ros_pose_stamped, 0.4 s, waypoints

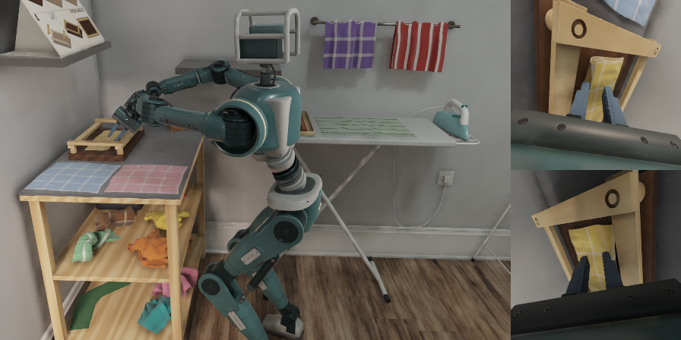R 719 -169 75, 62 19 -76, -73 -22 -65, 22. L 670 -10 73, 61 19 -77, 73 24 64, 22. Base. Camera -397 1448 660, 27 -88 -39, -95 -31 3
right_pose: {position: {x: 0.7189, y: -0.1695, z: 0.0748}, orientation: {x: -0.754, y: 0.561, z: -0.204, w: 0.276}}
right_gripper: {position: 0.0218}
left_pose: {position: {x: 0.6700, y: -0.0101, z: 0.0728}, orientation: {x: 0.551, y: 0.761, z: 0.275, w: 0.204}}
left_gripper: {position: 0.0218}
base: {forward: 0.0000, left: 0.0000, turn_left: 0.000}

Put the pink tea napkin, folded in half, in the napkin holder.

right_pose: {position: {x: 0.6790, y: -0.1813, z: 0.1242}, orientation: {x: -0.753, y: 0.561, z: -0.204, w: 0.277}}
left_pose: {position: {x: 0.6299, y: -0.0224, z: 0.1232}, orientation: {x: 0.551, y: 0.761, z: 0.275, w: 0.204}}
